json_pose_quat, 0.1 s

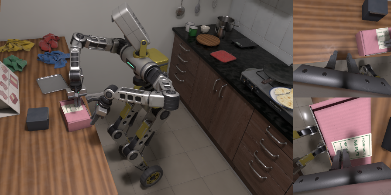R 458 -24 82, 0 0 -100, 99 -12 0, 6. L 469 231 165, 41 -21 -89, -46 -89 0, 30. Base. Camera 875 1224 1141, -48 -64 -60, -84 54 8
{"right": {"position": [0.458, -0.024, 0.082], "rotation": [0.000, -0.748, -0.664, -0.001], "gripper": 0.006}, "left": {"position": [0.469, 0.231, 0.165], "rotation": [0.057, 0.944, -0.231, 0.230], "gripper": 0.030}, "base": [0.000, 0.000, 0.000]}

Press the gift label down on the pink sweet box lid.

{"right": {"position": [0.488, -0.027, 0.085], "rotation": [0.001, -0.747, -0.664, -0.001], "gripper": 0.008}, "left": {"position": [0.469, 0.231, 0.166]}}
